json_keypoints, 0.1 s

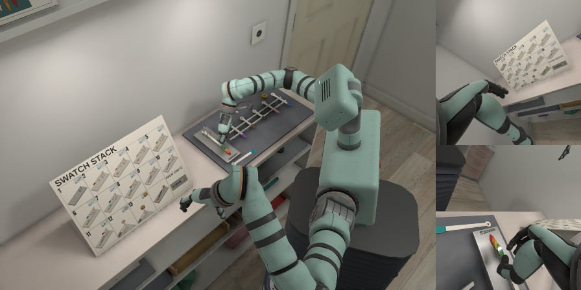R 503 -136 62, 2 -1 -100, 10 99 0, 5, tips 15 26 90, 15 52 91, 6 36 62. L 420 356 329, 0 0 -100, -100 0 0, 81, tips 13 10 103, 18 -89 104, 3 -90 105. Base. Camera 235 859 1184, 19 -64 -75, -96 -29 0
{"right": {"points": [500.1, -135.1, 181.9, 501.6, -148.3, 62.0, 504.2, -123.4, 61.9], "thumb": [14.7, 26.4, 90.3], "index": [15.4, 51.9, 91.3], "middle": [5.7, 36.3, 61.8]}, "left": {"points": [420.2, 356.3, 449.2, 369.8, 356.1, 329.2, 470.4, 356.1, 329.1], "thumb": [12.7, 10.3, 103.3], "index": [17.8, -89.0, 104.3], "middle": [3.5, -89.5, 105.3]}, "base": [0.0, 0.0, 0.000]}

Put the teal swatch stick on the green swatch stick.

{"right": {"points": [473.1, -132.6, 181.1, 479.4, -144.0, 61.2, 474.2, -119.7, 61.2], "thumb": [15.0, 26.4, 90.4], "index": [15.3, 51.3, 91.3], "middle": [5.8, 36.3, 61.9]}, "left": {"points": [420.3, 356.2, 449.1, 369.8, 356.2, 329.2, 470.4, 356.2, 329.0]}}
